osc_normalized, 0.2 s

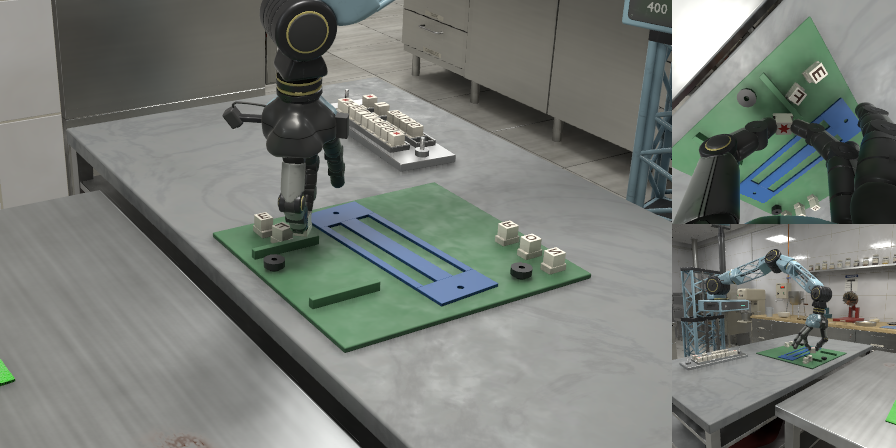R 871 -212 76, -10 -6 -99, -86 -50 12, 16, tips 0 -21 175, 30 101 174, 0 18 177, -30 101 174. Camera 1883 733 702, -68 -60 -42, -66 75 2

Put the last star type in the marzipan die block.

[-0.203, -0.057, 0.163, -0.001, -0.002, 0.264, 0.99, 0.000, 0.000, 0.000, 0.000, -0.006, 0.006, 0.000, 0.000, 0.000, 0.000, -0.006, 0.006]
